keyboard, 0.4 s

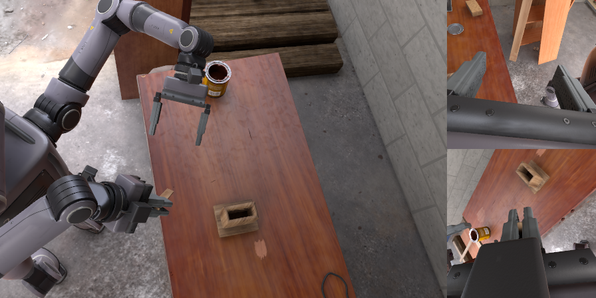R 3 744 172, 67 73 15, -32 46 -83, 8. L 23 764 341, -15 49 -86, -98 1 18, 94. Camera 2050, 16 91 38, 99 -17 0

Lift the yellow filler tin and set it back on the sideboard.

R> x8 L> d1 f7 w65 q8
